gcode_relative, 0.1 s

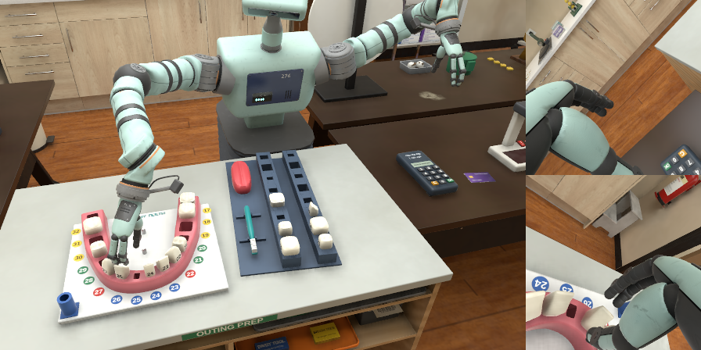R 697 -474 107, -4 -9 -100, 85 -52 1, 35, tips 12 16 104, 17 63 106, 3 63 105. L 417 414 293, 0 0 -100, -100 0 0, 81, tips 13 10 103, 18 -89 104, 3 -90 105. Base. Camera 1347 -363 733, -79 21 -58, 26 97 0

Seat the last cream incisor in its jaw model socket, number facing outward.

T1 G91 G1 X-4.9 Y24.5 Z0.0 A0.9 B-0.7 C-3.4 S35.6
